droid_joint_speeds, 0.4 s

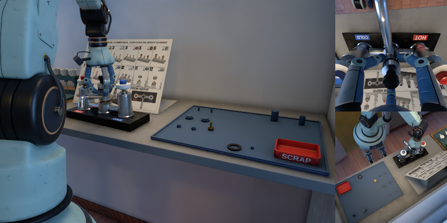R joints -28 7 111 -7 53 -27, 357 191 107, 0 0 -100, 52 86 0, 31, tips 0 -23 146, 20 12 146, -21 12 146. Torso joints 193. Base. Camera -257 -404 308, 83 46 -32, 48 -88 -2

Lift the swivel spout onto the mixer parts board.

[0.00, -0.03, -0.03, 0.00, 0.06, 0.00, 0.89, 0.000, 0.018, -0.014, -0.019, -0.012, -0.021, 0.020, -0.013, -0.022, 0.000, 0.000, 0.000, 0.000]
